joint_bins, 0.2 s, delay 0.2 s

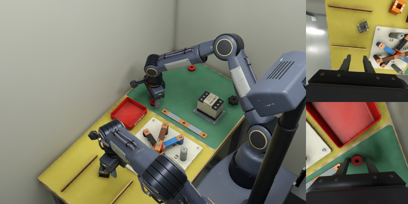R joints 10 51 20 78 -41 61 -36, 565 -191 15, 0 0 -100, 89 -46 -1, 52. L joints -12 14 -4 108 -21 63 19, 402 211 155, -1 -1 -100, 2 -100 1, 37. Torso joints 507. Base. Camera -159 708 1458, 39 -48 -78, -78 -63 -1

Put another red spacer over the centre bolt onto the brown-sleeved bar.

128 127 128 130 127 126 129 5 128 128 128 128 128 128 128 87 128 128 128 128
